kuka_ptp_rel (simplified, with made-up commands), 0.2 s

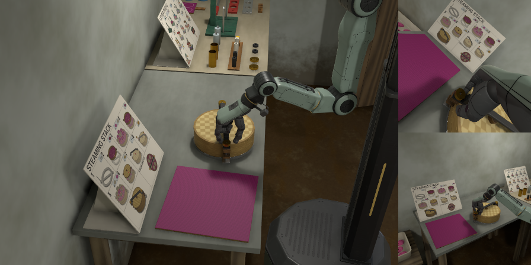R joints -32 -6 124 -9 -82 13, 459 219 100, 0 0 -100, 96 29 0, 19, tips 20 30 149, 20 83 150, 8 52 89, -14 48 80. Torso joints 698. Base. Camera 175 1644 1214, 22 -77 -60, -96 -27 0

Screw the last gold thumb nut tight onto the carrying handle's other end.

PTP_REL {A1 0.42, A2 0.93, A3 -0.98, A4 0.27, A5 0.04, A6 -0.36}
GRIP(17.0)
SET_base({forward -0.1, left 0.0, turn_left -0.05})
